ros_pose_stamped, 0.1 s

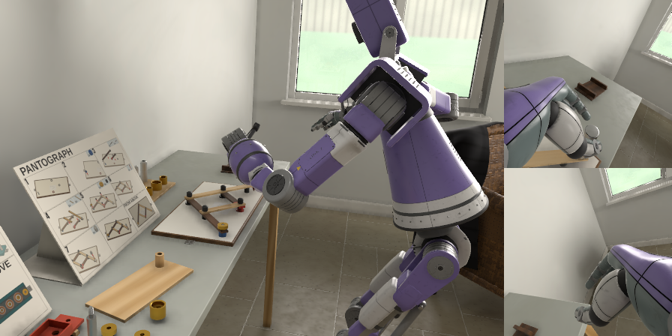R 395 -483 1001, 79 21 -58, 25 -97 0, 19, tips 15 23 124, 15 71 126, 7 44 74, -10 40 66. L 498 -96 941, -35 -68 -65, -89 46 0, 21, tips 15 -21 125, 15 -72 125, 6 -43 73, -10 -40 65. Base. Camera -103 1367 1422, 36 -88 -30, -92 -39 4
right_pose: {position: {x: 0.3946, y: -0.4831, z: 1.0007}, orientation: {x: -0.881, y: -0.111, z: -0.456, w: 0.060}}
right_gripper: {position: 0.0192}
right_thumb: {thumb_x: 0.0151, thumb_y: 0.0232, thumb_z: 0.1242}
right_index: {index_x: 0.0150, index_y: 0.0710, index_z: 0.1256}
right_middle: {middle_x: 0.0066, middle_y: 0.0437, middle_z: 0.0741}
right_ring: {ring_x: -0.0098, ring_y: 0.0398, ring_z: 0.0658}
left_pose: {position: {x: 0.4981, y: -0.0961, z: 0.9410}, orientation: {x: 0.470, y: -0.777, z: 0.218, w: 0.358}}
left_gripper: {position: 0.0212}
left_thumb: {thumb_x: 0.0151, thumb_y: -0.0214, thumb_z: 0.1245}
left_index: {index_x: 0.0153, index_y: -0.0717, index_z: 0.1252}
left_middle: {middle_x: 0.0062, middle_y: -0.0435, middle_z: 0.0732}
left_ring: {ring_x: -0.0101, ring_y: -0.0400, ring_z: 0.0655}
base: {forward: 0.0000, left: 0.0000, turn_left: 0.000}

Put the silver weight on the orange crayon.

right_pose: {position: {x: 0.3946, y: -0.4829, z: 1.0008}, orientation: {x: -0.881, y: -0.111, z: -0.456, w: 0.060}}
right_gripper: {position: 0.0187}
right_thumb: {thumb_x: 0.0150, thumb_y: 0.0233, thumb_z: 0.1242}
right_index: {index_x: 0.0146, index_y: 0.0715, index_z: 0.1249}
right_middle: {middle_x: 0.0065, middle_y: 0.0435, middle_z: 0.0735}
right_ring: {ring_x: -0.0098, ring_y: 0.0398, ring_z: 0.0659}
left_pose: {position: {x: 0.5084, y: -0.0771, z: 0.9830}, orientation: {x: 0.470, y: -0.777, z: 0.217, w: 0.358}}
left_gripper: {position: 0.0217}
left_thumb: {thumb_x: 0.0150, thumb_y: -0.0211, thumb_z: 0.1245}
left_index: {index_x: 0.0152, index_y: -0.0715, index_z: 0.1250}
left_middle: {middle_x: 0.0061, middle_y: -0.0436, middle_z: 0.0735}
left_ring: {ring_x: -0.0101, ring_y: -0.0400, ring_z: 0.0660}
base: {forward: 0.0001, left: -0.0001, turn_left: 0.000}
